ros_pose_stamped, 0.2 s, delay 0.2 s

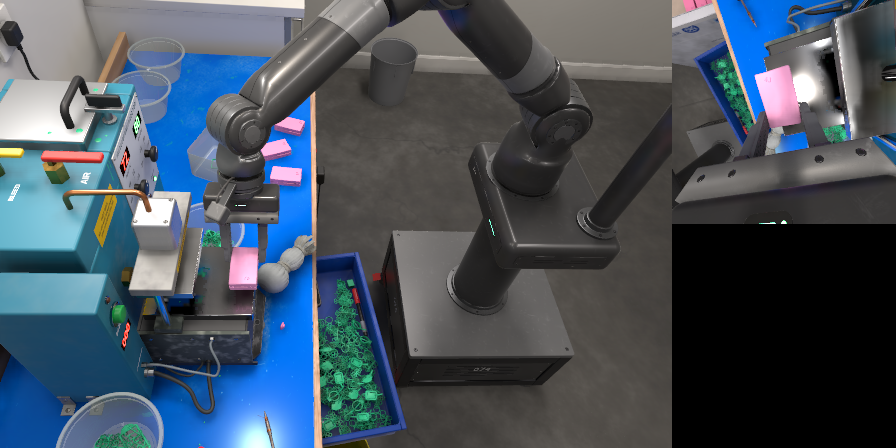R 669 331 189, 0 31 -95, 100 -1 0, 44. Camera 591 801 856, -9 -62 -78, -100 4 8
pose: {position: {x: 0.6689, y: 0.3313, z: 0.1887}, orientation: {x: -0.701, y: -0.696, z: -0.110, w: 0.113}}
gripper: {position: 0.0439}

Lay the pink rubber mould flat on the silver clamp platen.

pose: {position: {x: 0.6919, y: 0.3317, z: 0.1599}, orientation: {x: -0.701, y: -0.696, z: -0.112, w: 0.112}}
gripper: {position: 0.0379}
